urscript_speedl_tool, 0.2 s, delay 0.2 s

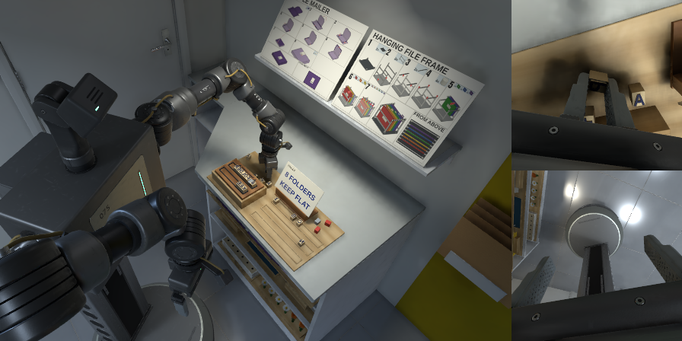R -110 789 373, 0 100 0, -33 0 -94, 110. L 92 1185 1086, 0 100 0, 17 0 -99, 21. Camera 1223, 2 73 68, 100 -3 0

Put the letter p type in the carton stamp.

speedl(in_tool([0.000, 0.000, 0.000, 0.00, 0.00, 0.00]), a=5) # right
rq_move(0) # right
speedl(in_tool([-0.127, 0.084, -0.133, -0.13, -0.05, 1.18]), a=5) # left
rq_move(218) # left
